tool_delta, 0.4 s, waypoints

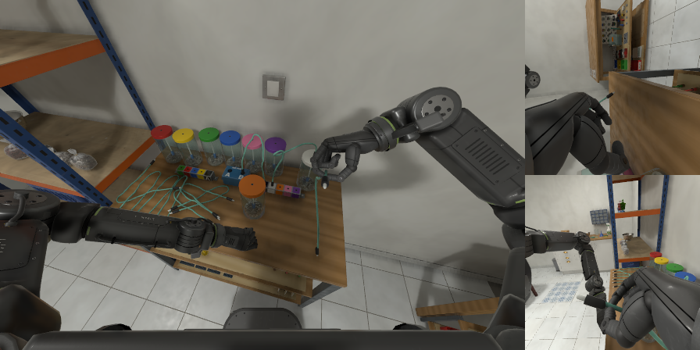R 118 263 218, -41 68 -60, -85 -5 53, 0, tips 15 31 90, 16 45 92, 6 38 53, -9 36 47, -18 35 43. L -47 573 236, 35 70 62, -87 -1 50, 16, tips 14 -20 90, 14 -59 91, 5 -37 62, -8 -34 55, -18 -33 50. Base. Head 0 49. Camera 673, 0 75 66, 100 0 0

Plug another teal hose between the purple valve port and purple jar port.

R527535461506516502500t504527477i507474474m500500500r501499501l500500500 L435420488500500499499t500501500i500500500m500500500r500500499l500500500 B500500500 E501500
